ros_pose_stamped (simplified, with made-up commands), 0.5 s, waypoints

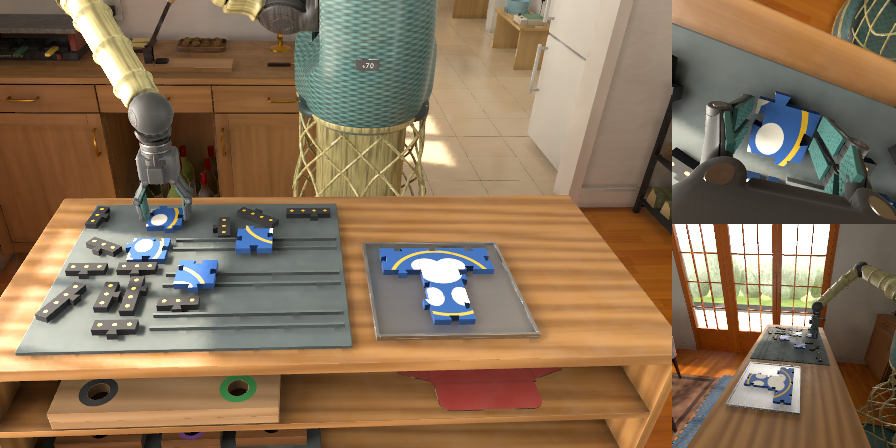R 553 -443 29, 0 0 -100, -14 99 0, 82. Base. Camera 1680 -42 725, -85 -2 -53, -3 100 2
pose: {position: {x: 0.5528, y: -0.4430, z: 0.0291}, orientation: {x: -0.068, y: 0.998, z: 0.001, w: 0.000}}
gripper: {position: 0.0820}
base: {forward: 0.0000, left: 0.0000, turn_left: 0.000}

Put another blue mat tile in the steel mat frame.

pose: {position: {x: 0.5531, y: -0.4422, z: 0.0286}, orientation: {x: -0.068, y: 0.998, z: 0.001, w: 0.001}}
gripper: {position: 0.0699}
